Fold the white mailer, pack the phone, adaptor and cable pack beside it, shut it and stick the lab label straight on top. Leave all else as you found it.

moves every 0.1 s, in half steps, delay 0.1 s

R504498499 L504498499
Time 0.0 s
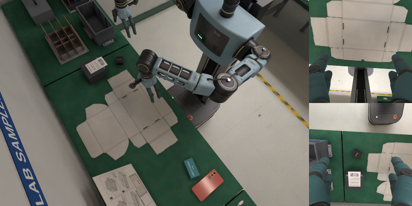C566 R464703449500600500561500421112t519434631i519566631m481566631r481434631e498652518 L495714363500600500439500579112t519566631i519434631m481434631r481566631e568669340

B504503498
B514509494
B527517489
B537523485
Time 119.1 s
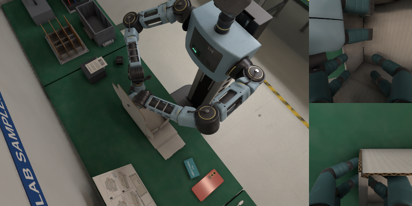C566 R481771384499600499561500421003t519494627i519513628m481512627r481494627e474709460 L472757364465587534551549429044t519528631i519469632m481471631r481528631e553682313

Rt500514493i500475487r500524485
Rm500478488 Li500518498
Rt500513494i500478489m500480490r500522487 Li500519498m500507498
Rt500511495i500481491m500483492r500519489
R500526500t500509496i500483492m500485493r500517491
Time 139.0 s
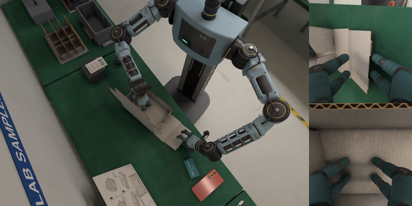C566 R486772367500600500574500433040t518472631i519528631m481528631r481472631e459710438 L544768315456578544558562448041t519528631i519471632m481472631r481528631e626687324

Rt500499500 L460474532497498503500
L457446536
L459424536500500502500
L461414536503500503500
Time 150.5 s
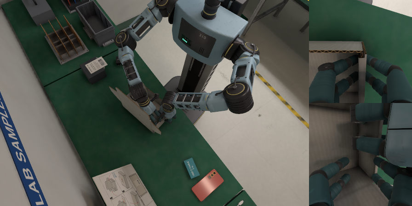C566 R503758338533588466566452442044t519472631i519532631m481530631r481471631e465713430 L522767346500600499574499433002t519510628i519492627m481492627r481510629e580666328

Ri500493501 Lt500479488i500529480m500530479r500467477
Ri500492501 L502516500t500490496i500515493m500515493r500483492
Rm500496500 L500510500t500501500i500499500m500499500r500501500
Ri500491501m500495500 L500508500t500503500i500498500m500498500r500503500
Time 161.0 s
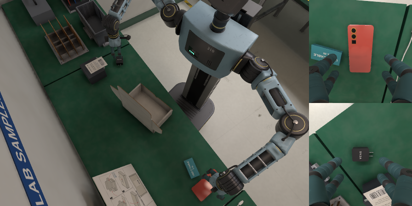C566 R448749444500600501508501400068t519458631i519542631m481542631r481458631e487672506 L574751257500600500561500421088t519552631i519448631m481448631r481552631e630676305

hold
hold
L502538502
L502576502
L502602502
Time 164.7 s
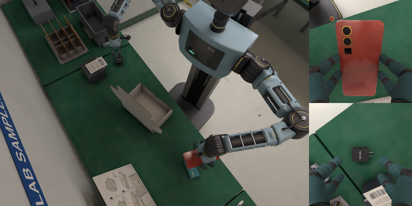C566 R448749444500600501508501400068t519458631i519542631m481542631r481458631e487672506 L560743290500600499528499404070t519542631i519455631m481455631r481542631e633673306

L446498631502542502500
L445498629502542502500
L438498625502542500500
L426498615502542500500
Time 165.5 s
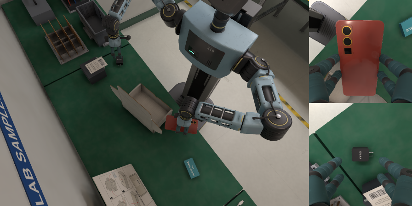C566 R448749444500600501508501400068t519458631i519542631m481542631r481458631e487672506 L537742329501600499481500402070t519542631i519455631m481455631r481542631e606668304

L387498581502542502500
L387498581503542503500
L387498581501542504500
L387498581501542504500
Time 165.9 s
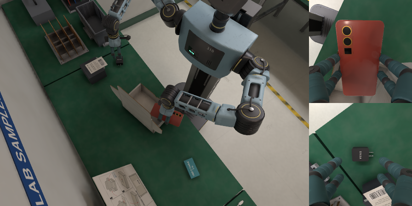C566 R448749444500600501508501400068t519458631i519542631m481542631r481458631e487672506 L518742342502600500458501409070t519542631i519455631m481455631r481542631e584668310

L393506578500540502500
L401520572500536502500
L425524556501528504500
L455516535
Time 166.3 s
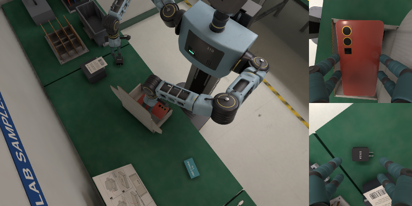C566 R448749444500600501508501400068t519458631i519542631m481542631r481458631e487672506 L500744354502600500438501421070t519542631i519455631m481455631r481542631e566672321

hold
hold
L502500502
hold
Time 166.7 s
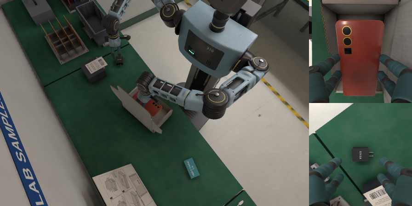C566 R448749444500600501508501400068t519458631i519542631m481542631r481458631e487672506 L494746359500600500433500426070t519542631i519455631m481455631r481542631e561674326

hold
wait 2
L504498499
hold
hold
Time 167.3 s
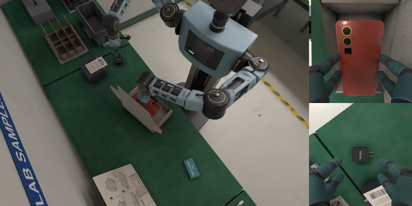C566 R448749444500600500508500400068t519458631i519542631m481542631r481458631e487672506 L494746359500600500433500426070t519542631i519455631m481455631r481542631e561675326

hold
L504532499
L502566500500498500500
L502588500
L502592500
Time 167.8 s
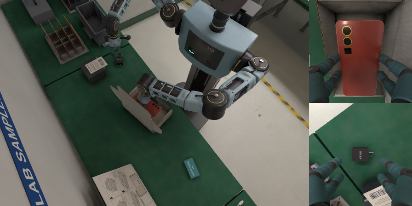C566 R448749444500600500508500400068t519458631i519542631m481542631r481458631e487672506 L494751359500600500433500426070t519542631i519455631m481455631r481542631e561677326

L504586501
L504578501
L504564501
L504548501
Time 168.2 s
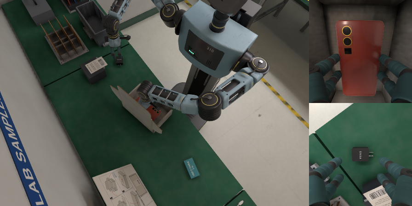C566 R448749444500600500508500400068t519458631i519542631m481542631r481458631e487672506 L494766359501600500434501425070t519542631i519455631m481455631r481542631e559685328

L504528499
hold
L502502500
hold
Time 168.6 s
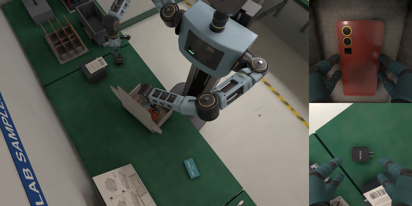C566 R448749444500600500508500400068t519458631i519542631m481542631r481458631e487672506 L494772358500600500434500425070t519542631i519455631m481455631r481542631e558688328

hold
Lt500484499i500527497m500526497r500476497
Lt500495500i500509500m500509500r500492500
Lt500501500i500499500m500499500r500501500
Lt500503500i500497500m500497500r500503500
Lt500505500i500495500m500495500r500505500
Lt500518500i500483500m500483500r500518500
Lt500519500i500483500m500483500r500519500
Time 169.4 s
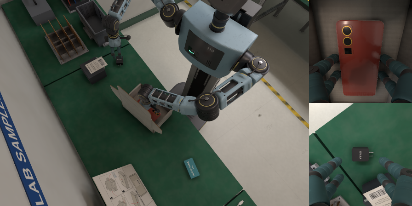C566 R448749444500600500508500400068t519458631i519542631m481542631r481458631e487672506 L494772358500600500434500425077t519545631i519452631m481451631r481545631e558688328

Lt500513500i500490500m500490500r500514500
Lt500504500
Lr500501500
L502498502498500502500
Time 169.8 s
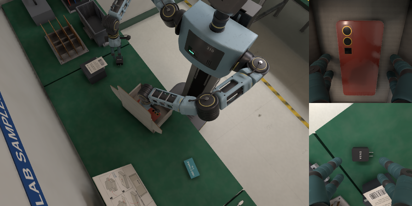C566 R448749444500600500508500400068t519458631i519542631m481542631r481458631e487672506 L494772358500600500434500425110t519563631i519437631m481437631r481563631e558688328

L504492501486500511500
Re498502498 L504486501472500523500e497456503
L502480498460500534500
L499476496452500542500
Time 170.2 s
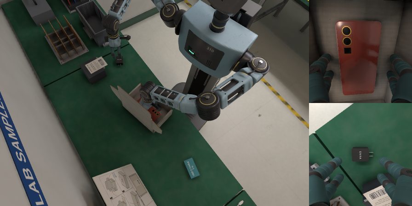C566 R448749444500600501508501400068t519458631i519542631m481542631r481458631e487672506 L494771358492599491434488426110t519563631i519437631m481436631r481562631e558685328

L496476493447500547500i500502500m500503500
L496480491445500547500i500505501e477470536
L493484487445500547500i500508502m500509503e478500532
L491490486447500547500i500512504m500512504e481528525
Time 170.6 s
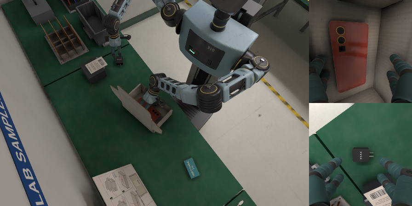C566 R448749445500600500508500400068t519458631i519542631m481542631r481458631e487672506 L493765358470589465441454434112t519563631i519429628m481430628r481562631e557676332

L491498486454502541500i500513505m500513505e481544523
L491504486462500533500i500506502m500518507e484542520
L491504486477498516500i500502501m500520508e492538508
L493498489496498499500m500517506
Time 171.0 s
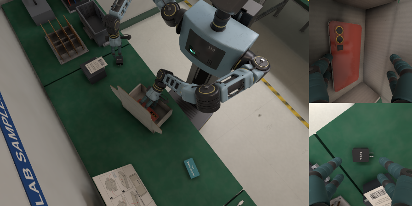C566 R448749445500600500508500400068t519458631i519542631m481542631r481458631e487672506 L492762357454573450452432445106t519563631i519440632m481436630r481562631e555679333

L501472496519498477500i500499500m500510503
L512444509542498460500i500498500m500504501
L518412516558498448500i500498499m500494498
L526400517565504444500i500498499m500491497r500501499
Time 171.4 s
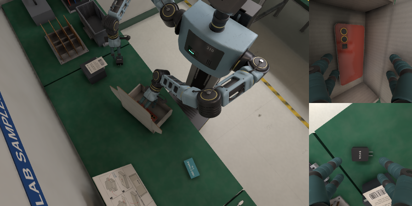C566 R447749444500600501508500400068t519458631i519542631m481542631r481458631e487672506 L492758356466585459444447436107t519562631i519440632m481448634r481562632e558679329

L550418493550524452500m500491498
L579448461531548466500
L602474436515564478500m500497499
L616484424509572484500
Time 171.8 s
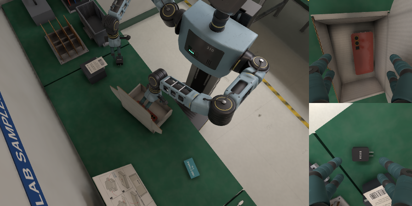C566 R447749444500600500508500400068t519458631i519542631m481542631r481458631e487671506 L501746355486598486424480438108t519563631i519438631m481438632r481562631e567676319

L620488421505574485500
L620490421505574485500
L618492422505574485500
L618492422504574483500
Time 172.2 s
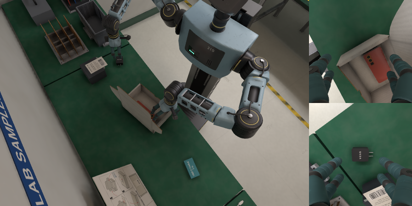C566 R448749444500600500508500400068t519458631i519542631m481542631r481458631e487671506 L520744342490599494404488474108t519563631i519438631m481438631r481562631e588675307

L615492420502576483500
L612492417503576485500
L601492405503578487500
L586494392502578489500
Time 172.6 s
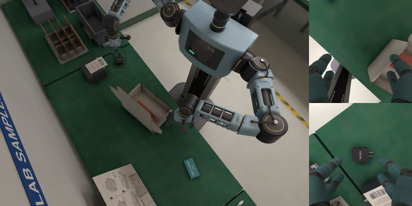C566 R448749444500600500508500400068t519458631i519542631m481542631r481458631e487671506 L539743328496600499401496516108t519563631i519438631m481438631r481562631e609675303

L565496379500578492500e576506507
L546498370499578496500e553500508
L535498365500578498500e534502507
L530498362500576498500
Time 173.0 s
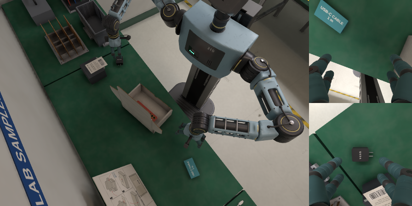C566 R448749444500600500508500400068t519458631i519542631m481542631r481458631e487672506 L549743309500600500418499557108t519563631i519438631m481438631r481562631e624676303

L528498362500574498500
L527504367498572500500
L521530386498562500500
L517554414498548500500
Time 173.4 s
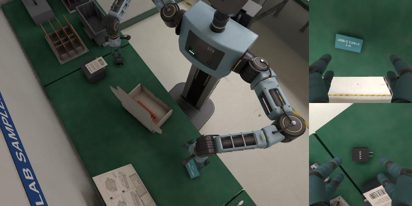C566 R448749444500600500508500400068t519458631i519542631m481542631r481458631e487672506 L553743286500600501449499586108t519563631i519438631m481438631r481562631e627678304

L513550448498528500500
L508530473498514500500
hold
L502502500
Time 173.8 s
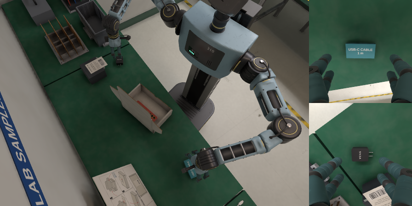C566 R448749444500600501508501400068t519458631i519542631m481542631r481458631e487672506 L554750277500600501463500593108t519563631i519438631m481438631r481562631e625680303

hold
hold
hold
R500536502498502500500
R501574504
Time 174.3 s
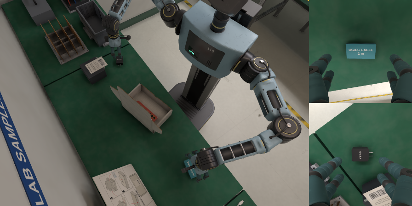C566 R448749444500600500508500400068t519458631i519542631m481542631r481458631e487672506 L554750277500600500464500593108t519563631i519438631m481438631r481562631e625681303

R501600504
R502602502
R502584502
R504564501
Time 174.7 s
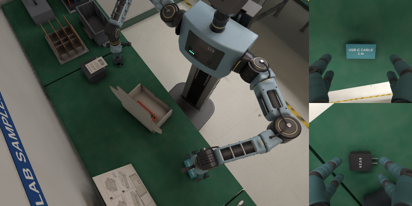C566 R447765444501600500507500400068t519458631i519542631m481542631r481458631e483674504 L554750277500600500464500593108t519563631i519438631m481438631r481562631e625681303

R504536501
R504516501
hold
hold
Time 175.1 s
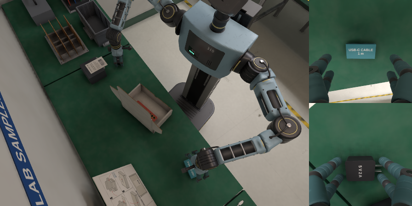C566 R448771445500600500507500400068t519458631i519542631m481542631r481458631e480676502 L554750277500600500464500593108t519563631i519438631m481438631r481562631e625681303

hold
Rt500506500i500494500m500494500r500506500
Rt500512500i500488500m500488500r500512500
Rt500512500i500488500m500488500r500512500
Rt500503500i500494500m500494500r500506500
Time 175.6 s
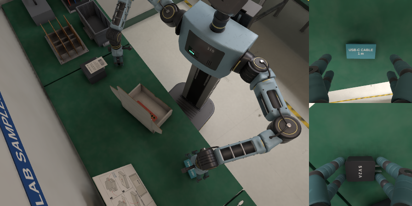C566 R448771445500600500507500400053t519466631i519535631m481535631r481465631e480676502 L554750277500600500464500593108t519563631i519438631m481438631r481562631e625681303

Rt500513497i500478495m500479495r500521495
Rt500525492i500461486m500462486r500538486
R500498502t500533488i500453478m500453478r500547478
R500484502t500530489i500455479m500455479r500544480
R500466502t500528490i500457480m500457480r500542481
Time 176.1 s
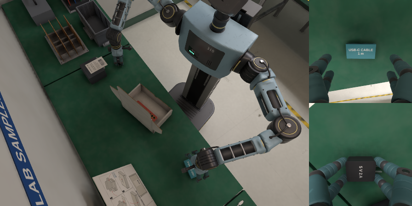C566 R448771445500600500507500400047t519469630i519532631m481532631r481469631e480676502 L554750277500600500464500593108t519563631i519438631m481438631r481562631e625681303

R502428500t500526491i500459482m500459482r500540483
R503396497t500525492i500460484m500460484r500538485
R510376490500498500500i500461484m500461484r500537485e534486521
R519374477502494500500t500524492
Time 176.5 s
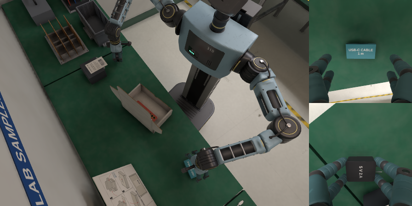C566 R448759444500600500507500400047t519469630i519532631m481532631r481469631e484673504 L554750277500600500464500593108t519563631i519438631m481438631r481562631e625681303

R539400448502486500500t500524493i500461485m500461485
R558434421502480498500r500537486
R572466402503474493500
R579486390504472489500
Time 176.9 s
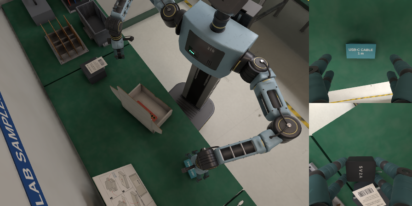C566 R454743435500600500515501401047t519469630i519532631m481532631r481469631e485673505 L554750277500600500464500593108t519563631i519438631m481438631r481562631e625681303

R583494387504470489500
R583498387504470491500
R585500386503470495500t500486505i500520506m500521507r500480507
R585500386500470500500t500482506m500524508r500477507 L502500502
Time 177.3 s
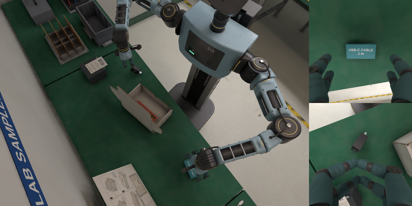C566 R467742417505600504531502405000t519489625i519501621m481505623r481494624e471682493 L554750277500600500464500593108t519563631i519438631m481438631r481562631e625681303

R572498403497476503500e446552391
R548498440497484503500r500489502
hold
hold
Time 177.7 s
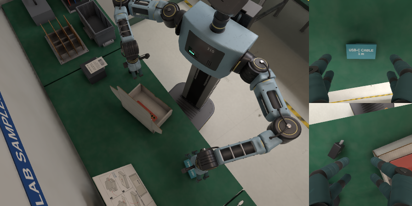C566 R478742402503600504543503410039t519472631i519527631m481528631r481472631e461691475 L554751277500600500464500593108t519563631i519438631m481438631r481562631e625681303

hold
hold
R489504533505526495500
R478508567512552491500
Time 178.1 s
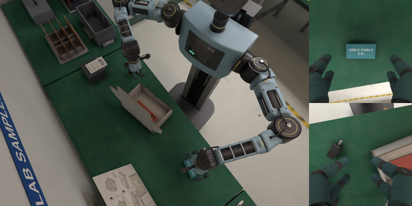C566 R478742402503600504543502410040t519472631i519528631m481529631r481472631e461692474 L554751277500600500464500593108t519563631i519438631m481438631r481562631e625681303

R470510593514572489500
R469512599512578491500
R474524592499572506500
R479534579489562523500
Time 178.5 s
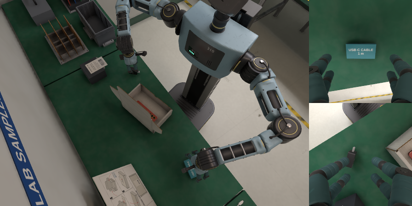C566 R474744416511599507506507400041t519472631i519528631m481529631r481472631e466686486 L554751277500600500464500593108t519563631i519438631m481438631r481562631e625681303

R488528554487540525500
hold
hold
R500500502498502502500
